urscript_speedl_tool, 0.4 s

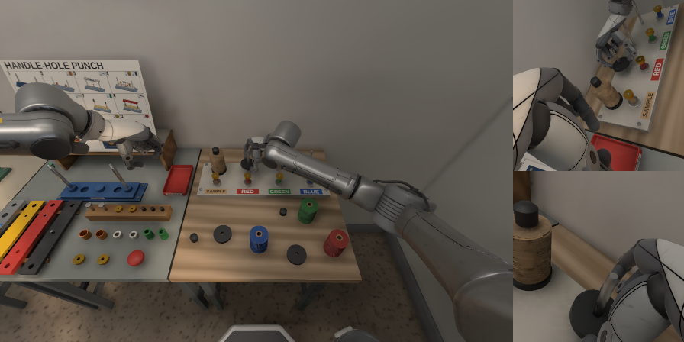R -30 594 570, -32 94 -12, -34 1 94, 32, tips 14 17 125, 16 83 125, 7 48 68, -12 46 60. L -298 425 413, 0 100 0, -71 0 -71, 12, tips 16 -31 122, 18 -71 123, 7 -47 80, -11 -43 71. Base. Head 0 48. Camera 648, 0 75 67, 100 0 0

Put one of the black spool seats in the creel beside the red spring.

speedl(in_tool([-0.021, 0.000, 0.055, -0.02, 0.01, -0.01]), a=5) # right
rq_move(213) # right
set_thumb([0.000, -0.005, 0.000]) # right
set_index([0.001, 0.003, 0.003]) # right
set_middle([0.000, 0.000, 0.000]) # right
set_ring([0.000, 0.000, 0.000]) # right
speedl(in_tool([0.000, 0.000, 0.000, 0.00, 0.00, 0.00]), a=5) # left
rq_move(224) # left
set_thumb([0.000, 0.000, 0.000]) # left
set_index([0.000, 0.000, 0.000]) # left
set_middle([0.000, 0.000, 0.000]) # left
set_ring([0.000, 0.000, 0.000]) # left
set_base([0.000, 0.000, 0.000])
set_head([0.00, 0.00])
